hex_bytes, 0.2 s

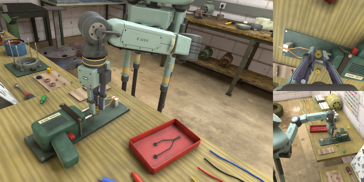R -94 368 470, 0 100 0, -42 0 -91, 20. Camera 1336, 6 53 84, 99 -11 0

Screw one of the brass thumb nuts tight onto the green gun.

7F98008008027F9DA8ED4
